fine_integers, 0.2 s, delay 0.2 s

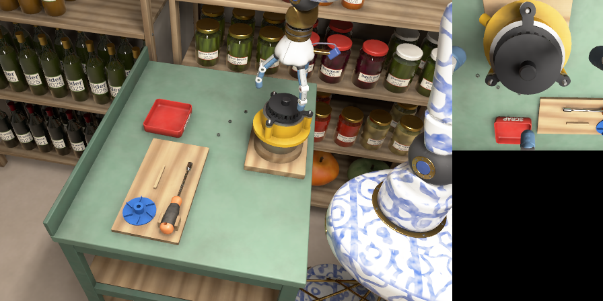R 363 -238 236, 1 0 -100, 50 87 0, 128, tips 0 -72 147, 62 36 147, -62 36 147. Base. Camera 386 595 879, 10 -67 -73, -98 -18 3
36254,-23793,23615,8069,30297,-19,12758,0,-7186,14673,6217,3587,14681,-6205,3597,14667,0,0,0

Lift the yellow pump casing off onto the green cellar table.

36185,-23849,18181,8152,30298,-3,12817,0,-7207,14642,6223,3581,14651,-6220,3622,14639,6,9,-1
